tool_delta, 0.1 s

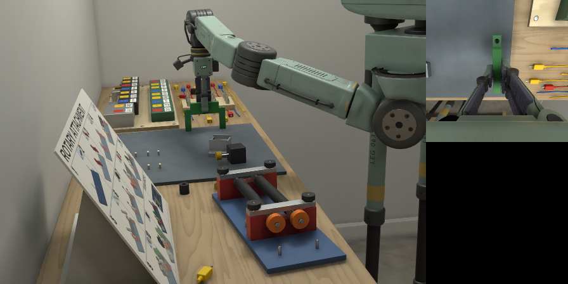R -45 397 1719, 0 100 0, -10 0 99, 13. Base. Camera 483, -1 29 96, 100 5 0

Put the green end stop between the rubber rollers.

R499484470500500500494 B500500500
